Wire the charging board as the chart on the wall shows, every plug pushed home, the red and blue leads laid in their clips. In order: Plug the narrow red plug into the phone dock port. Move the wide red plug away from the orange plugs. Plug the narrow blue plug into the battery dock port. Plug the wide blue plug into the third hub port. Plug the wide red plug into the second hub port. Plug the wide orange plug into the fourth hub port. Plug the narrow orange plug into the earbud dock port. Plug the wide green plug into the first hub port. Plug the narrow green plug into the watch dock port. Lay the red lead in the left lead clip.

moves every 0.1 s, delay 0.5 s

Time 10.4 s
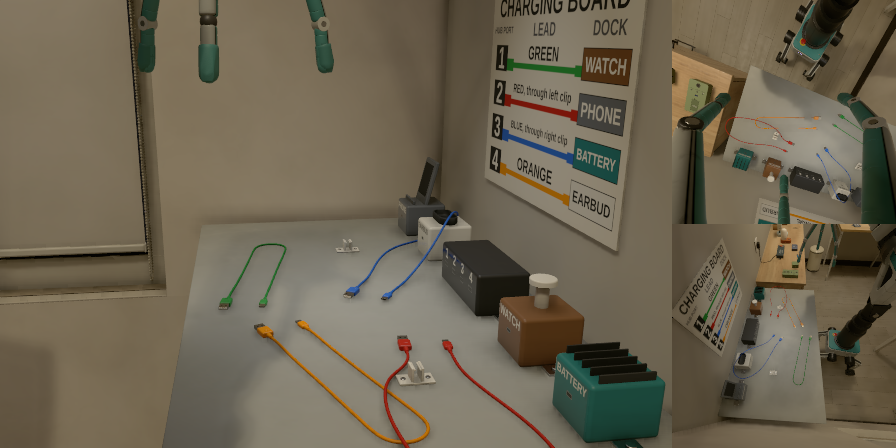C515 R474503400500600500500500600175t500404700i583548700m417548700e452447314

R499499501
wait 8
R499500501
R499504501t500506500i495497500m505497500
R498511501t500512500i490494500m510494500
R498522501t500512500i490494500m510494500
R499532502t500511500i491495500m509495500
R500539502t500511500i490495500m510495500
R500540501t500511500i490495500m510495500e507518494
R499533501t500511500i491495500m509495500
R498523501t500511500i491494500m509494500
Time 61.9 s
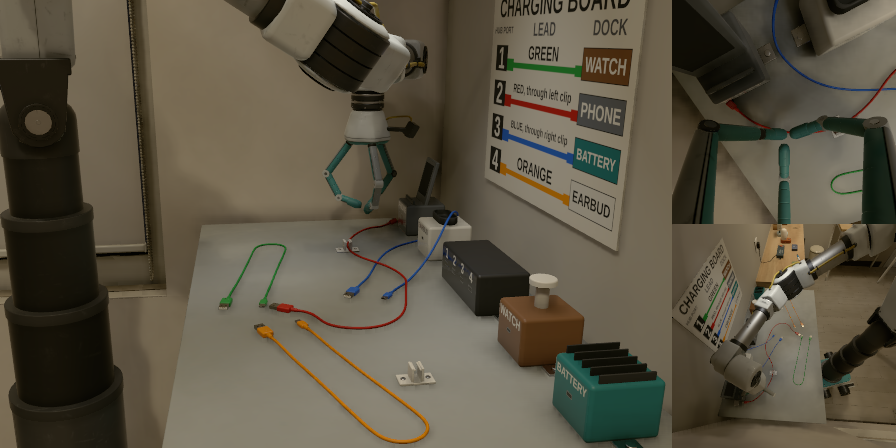C515 R512579554500600500427500432008t500499679i513507667m487508667e498499465

Rt500493507
Rt500492507
Rt500492507
R499502500t500492506
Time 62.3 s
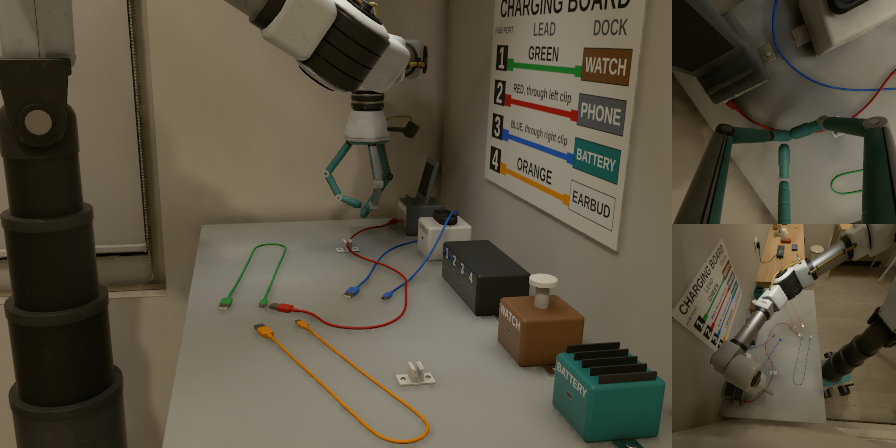C515 R512579554500600500427500432013t500509684i513507667m487508667e498499465

R499505500t500494504
R499510500
R499512501
R499512501
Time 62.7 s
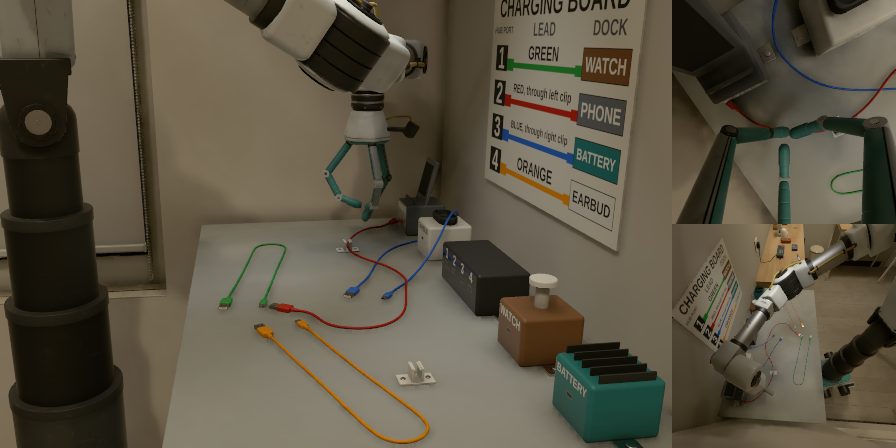C515 R512579554500600500427500432009t500503693i513507667m487508667e498499465

R499509501
R499505500
R498502500
R495500499
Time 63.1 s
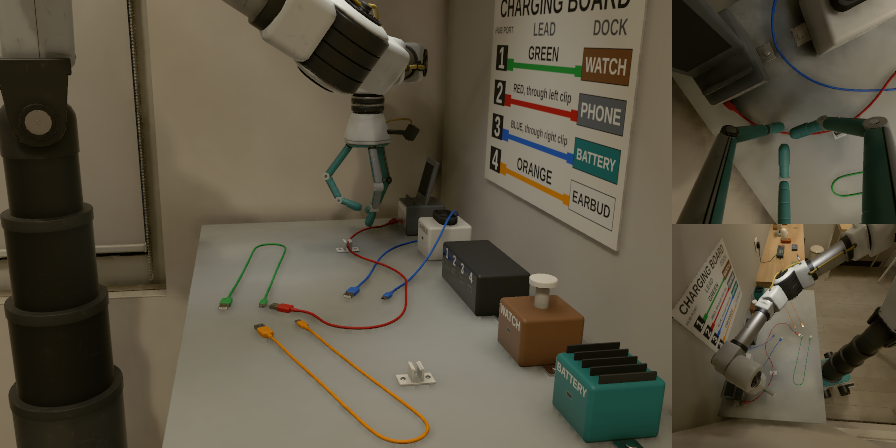C515 R512581553500600500427500432011t500494699i513507667m487508667e498499466

R492499499
R486499498
R482499497
R479499497
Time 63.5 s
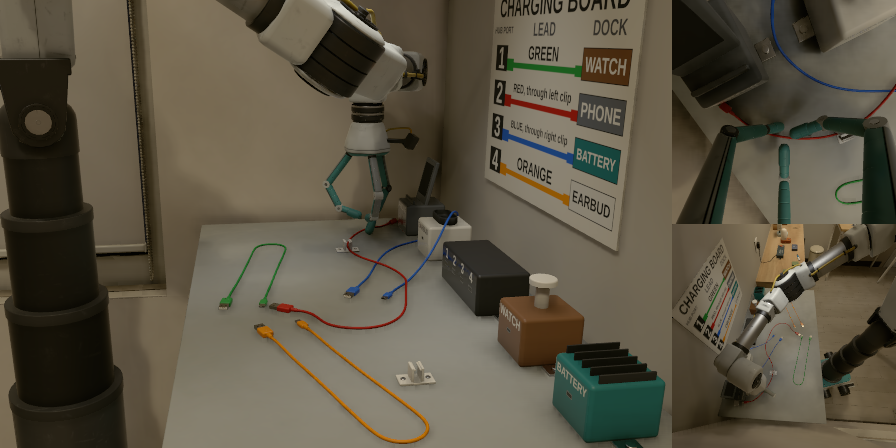C515 R512585554500600500427500432011t500494699i513507667m487508667e497500466

R479499497
R478499497
R479499497
R482499497
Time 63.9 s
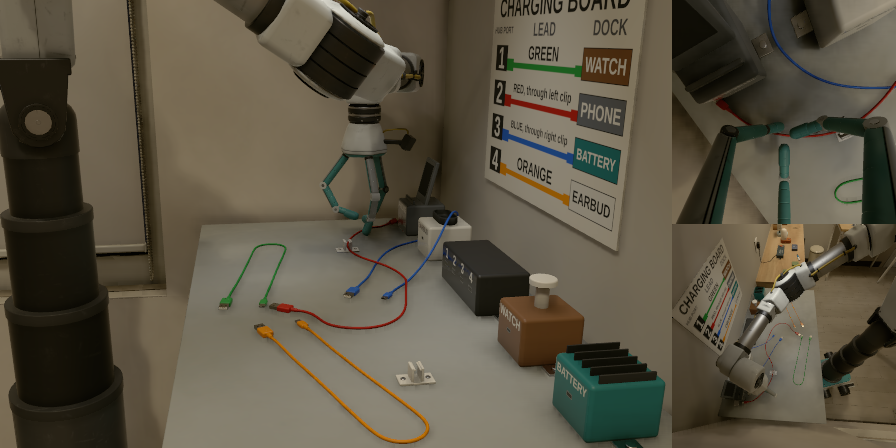C515 R510585553500600500427500432011t500494699i513507667m487508667e496501465

R486499498
R491500499
R495499500
R498494500
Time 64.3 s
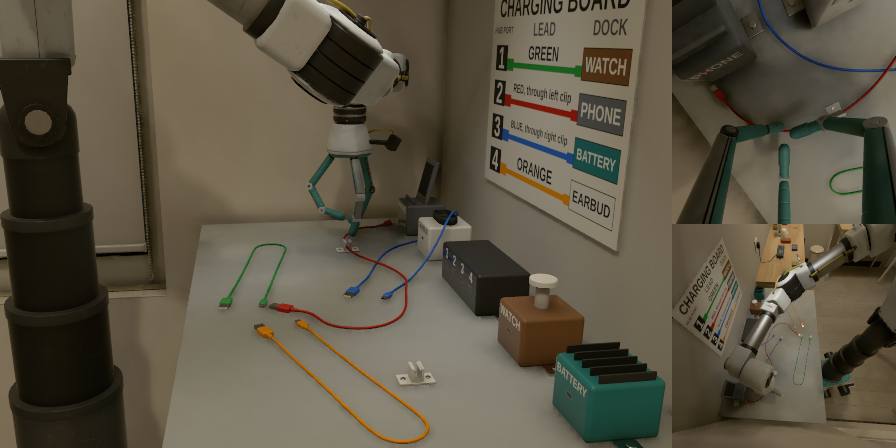C515 R503585552500600500427500432011t500494699i513507667m487508667e496503463

R499489500e501500500
R499485500
R498485501
R499489501
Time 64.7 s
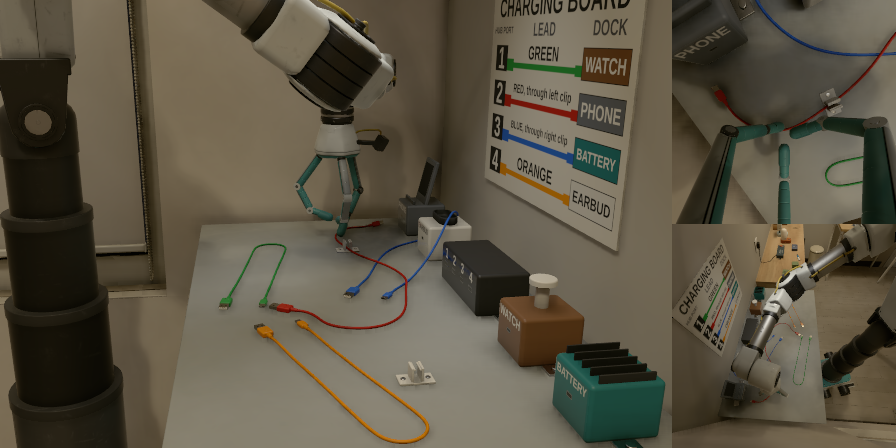C515 R498585551500600500427500432011t500494699i513507667m487508667e495504462

R499494501
hold
hold
Rt500502499
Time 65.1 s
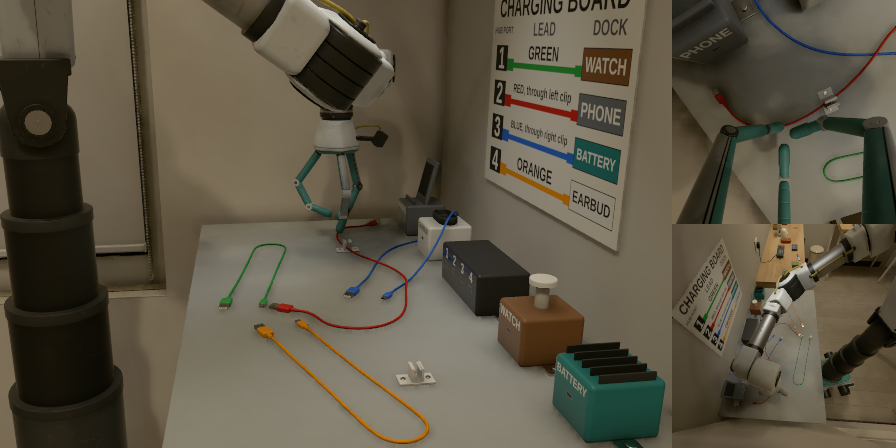C515 R498582551500600500427500432011t500494699i513507667m487508667e496504462

Rt500525488
Rt500525488
Rt500524487
Rt500522484
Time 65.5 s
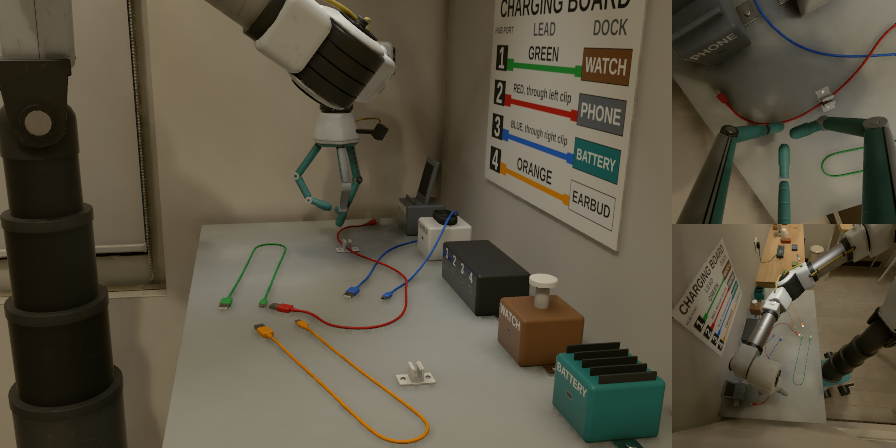C515 R498580551500600500427500432011t500494699i513507667m487508667e496503462

Rt500521483
Rt500520482
Rt500517481
Rt500513485
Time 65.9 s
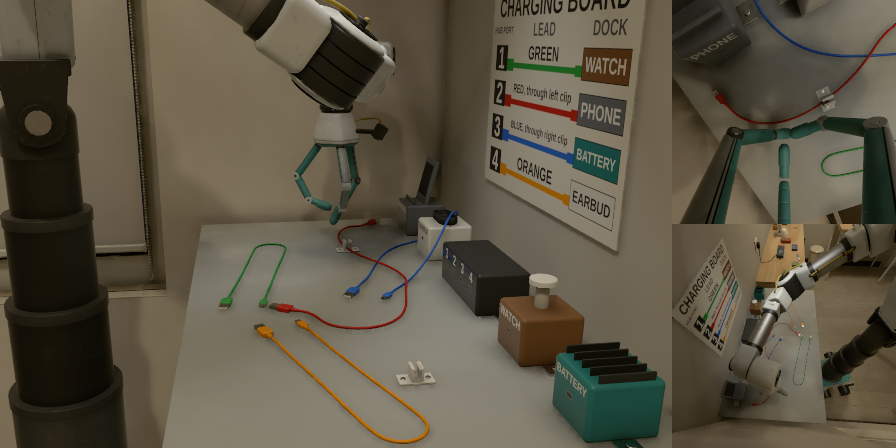C515 R498580551500600500427500432017t500515689i513507667m487508667e496503462

Rt500507491
hold
hold
R502499504501501499500
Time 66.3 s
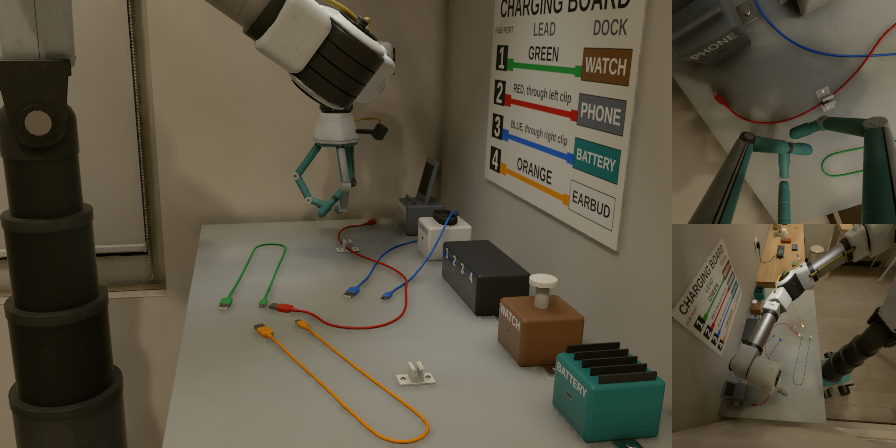C515 R498580551500600500427500432034t500541669i513507667m487508667e496503462

R506500509501503498500
R513502519503507496500
R518504527503510495500
R523505532504512494500
R524505535505513493500
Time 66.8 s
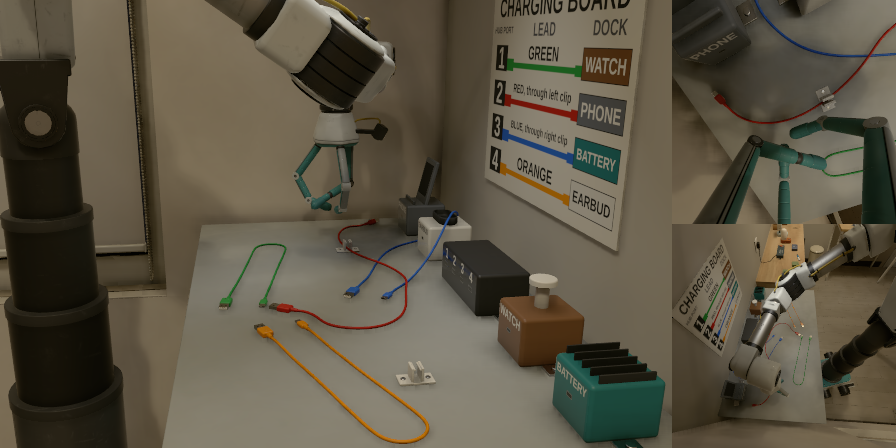C515 R498580551500600500427500432043t500553654i513507667m487508667e496503462

R525506535505513493500
R524505533505512493500
R519504526504510494500
R513502519503507495500
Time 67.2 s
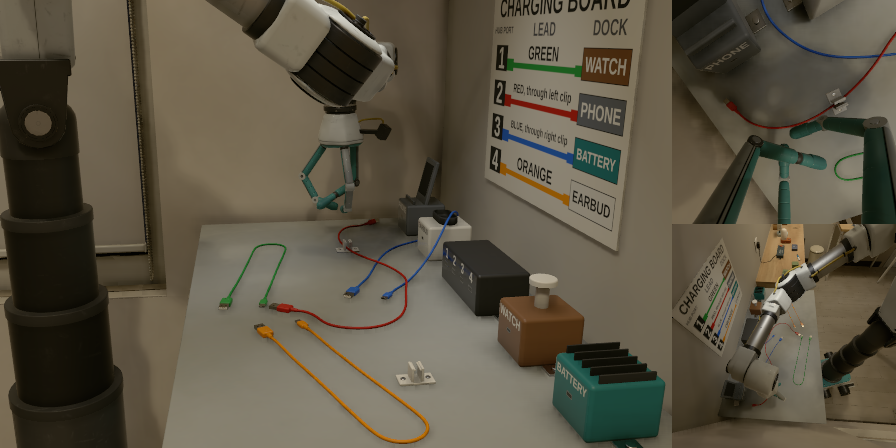C515 R502581556503600502422504437043t500553654i513507667m487508667e495503466

R506501510
hold
hold
hold
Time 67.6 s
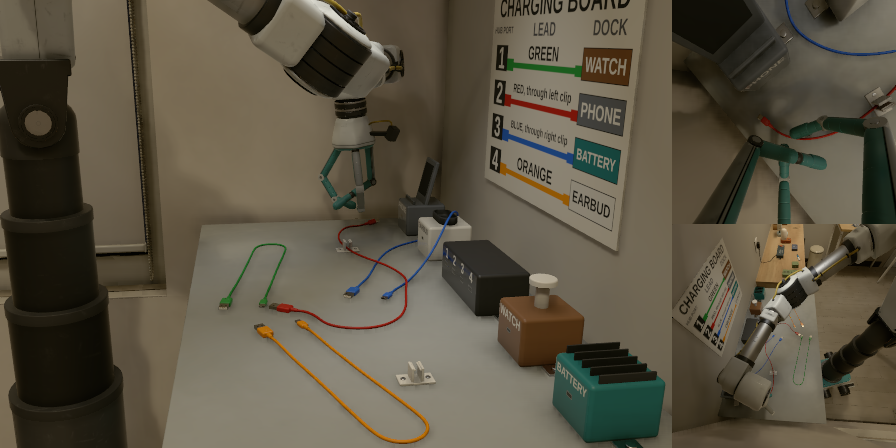C515 R511583568511599506414513450043t500553654i513507667m487508667e493501476

R506503499
R513507497
R514511497
R510512497
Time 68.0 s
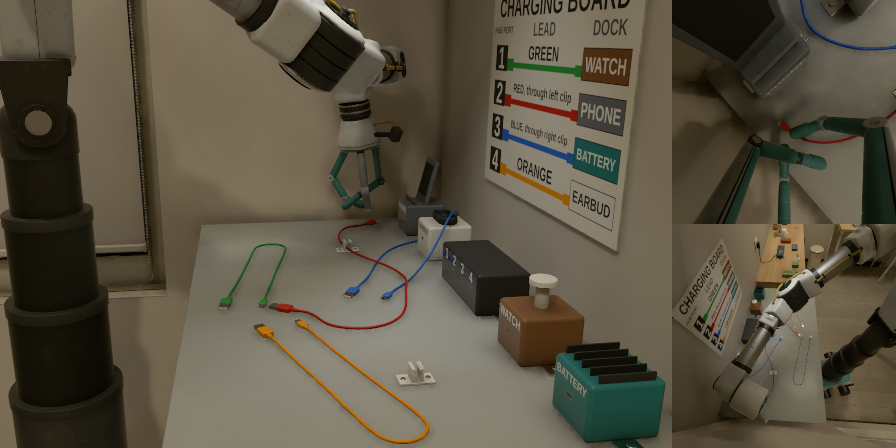C515 R515584573515599508412517456043t500553654i513507667m487508667e491499480

R504512499
R501510499
R499509500
R499508500
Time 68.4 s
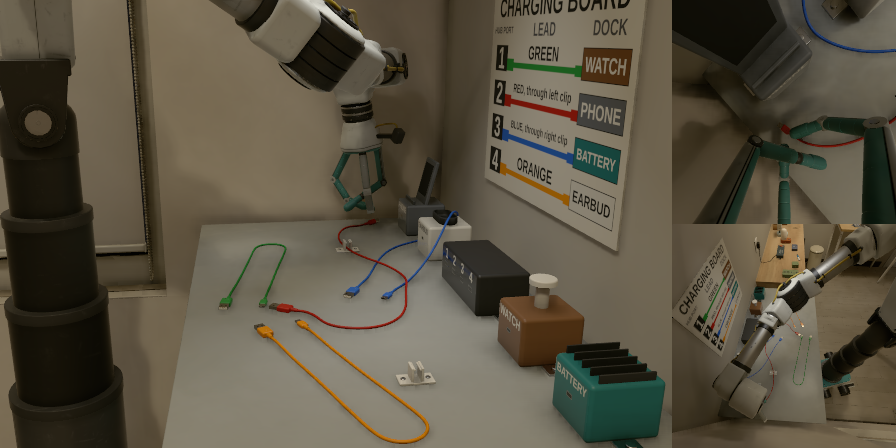C515 R517585573516598508412518456043t500553654i513507667m487508667e491499480

hold
hold
hold
hold
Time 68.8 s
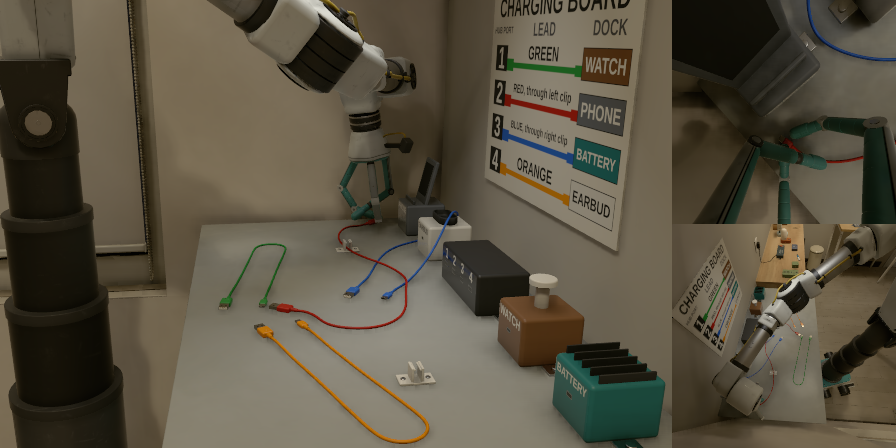C515 R520589572515598508412517455043t500553654i513507667m487508667e490500480

R499496500
R497492500
R489491503
R481495506
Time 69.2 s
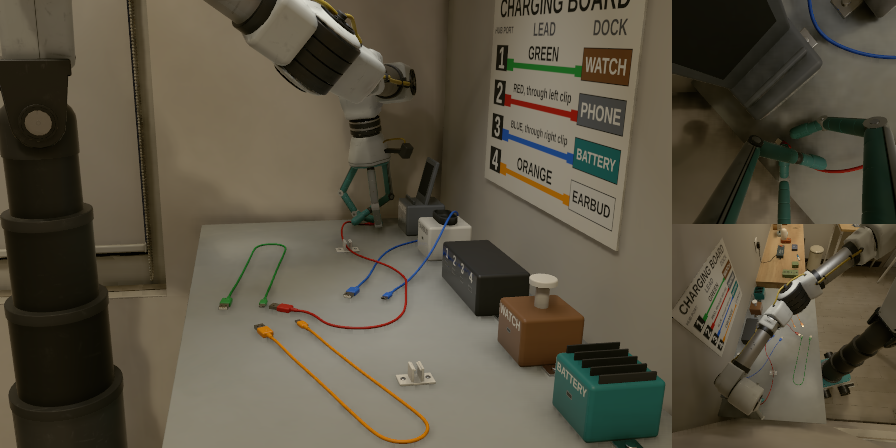C515 R520591572516598508412517456042t500553654i513507667m488507667e490501481

R482502506
R489508503
R496508501
R499505501
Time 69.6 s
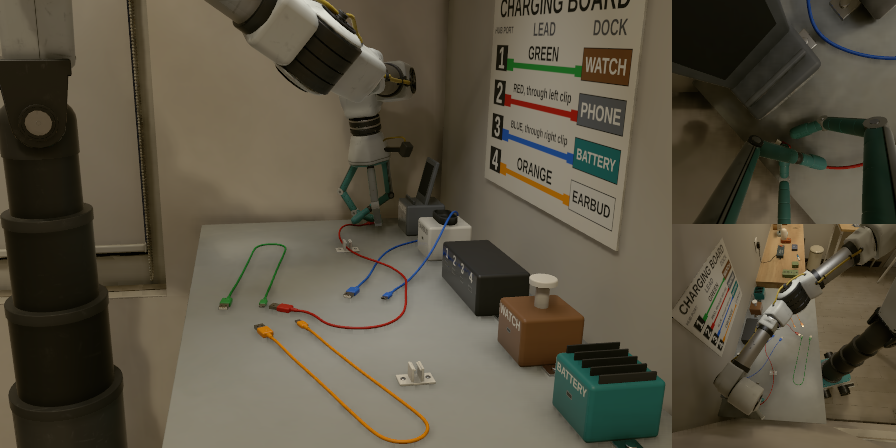C515 R520590572516598508412517456043t500553654i513507667m487508667e490500480

hold
R499500501
hold
hold
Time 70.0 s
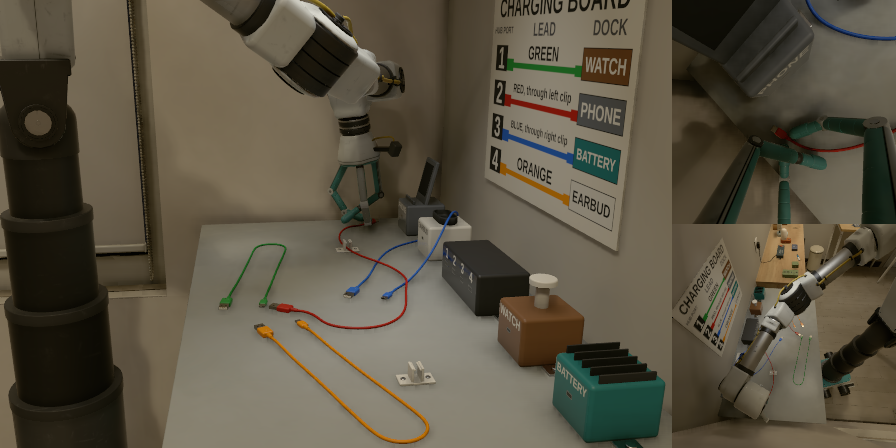C515 R515591574516598508412518456043t500553654i513507667m487508667e489501481

R499499500502501501500
R499499500504501502500
R499499500504501502500
hold
hold
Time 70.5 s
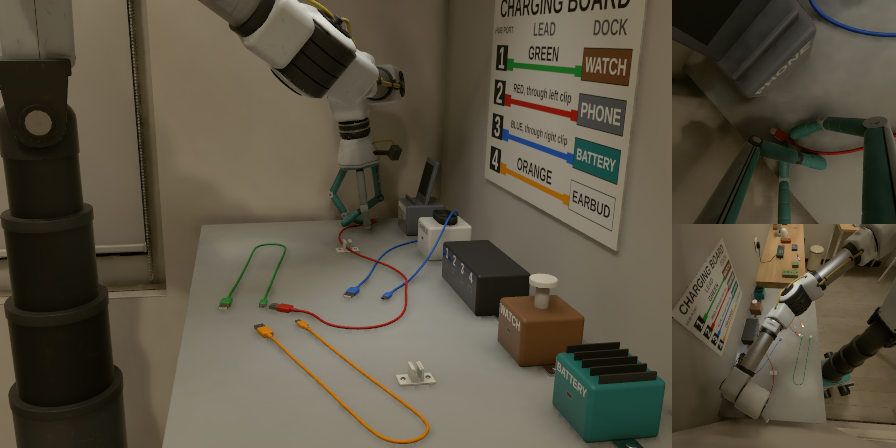C515 R515592574516598508412518456043t500553654i513507667m487508667e488502482

hold
Ri491495505m509495505
Ri485492492m515491492
Ri484491489m516491489
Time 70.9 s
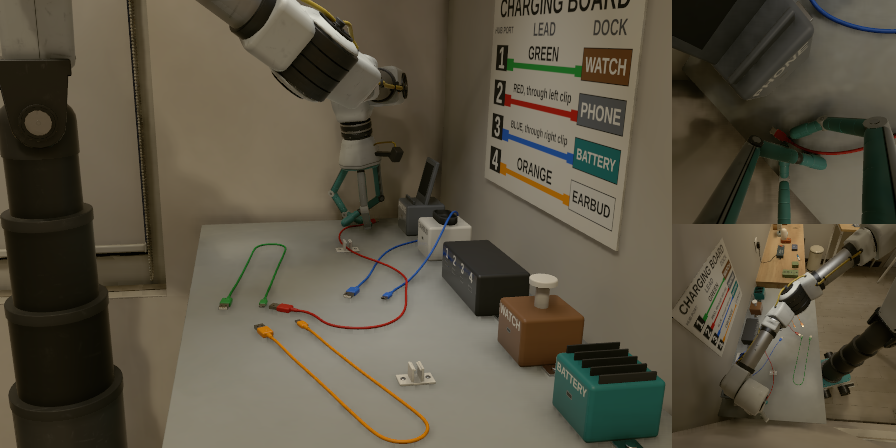C515 R515592574514598511411517457043t500553654i513507667m487508667e489503479

R499500500i484492488m516491488
Ri482495488m518495488
Ri480499487m519499487
Ri480501487m519501487
hold
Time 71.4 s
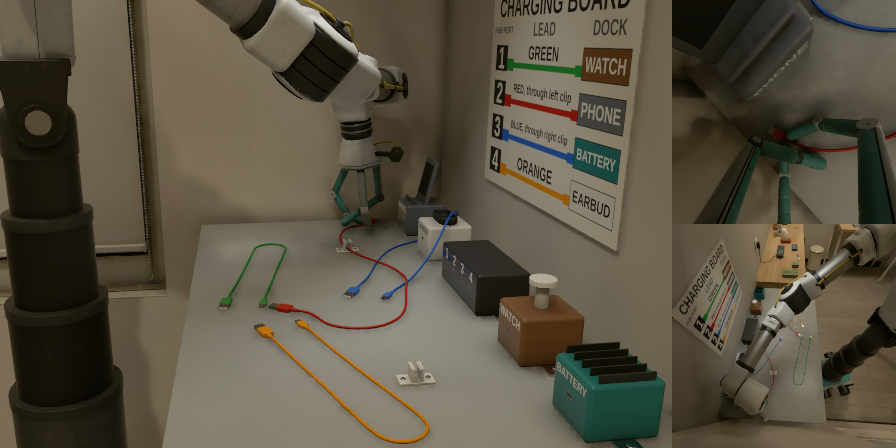C515 R515592574514598512411517457033t500553654i507503669m493503670e489503479

Ri481500489
hold
hold
Ri488499494m512500494
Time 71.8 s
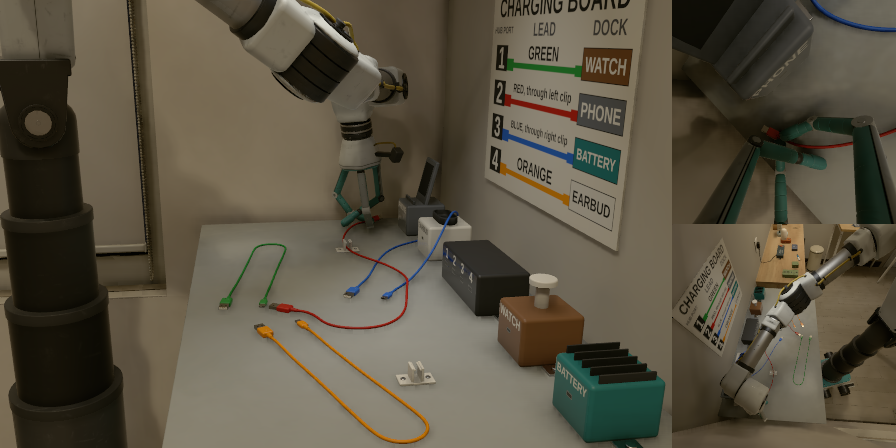C515 R515592574514598512411517457031t500553654i506498664m494498664e489503479

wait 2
Ri499500500m499501501
Rm499502501
hold
Rm499502501
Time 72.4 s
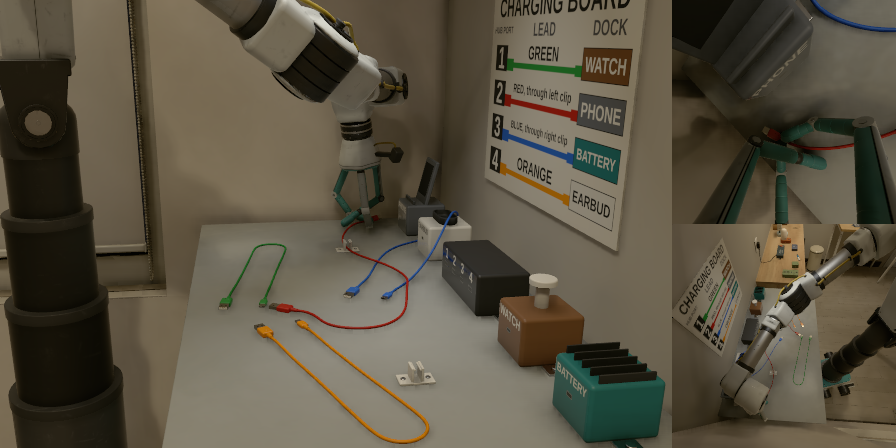C515 R515592574514598512411517457031t500553654i506499663m494499663e489503479

hold
Rm500502501
hold
hold
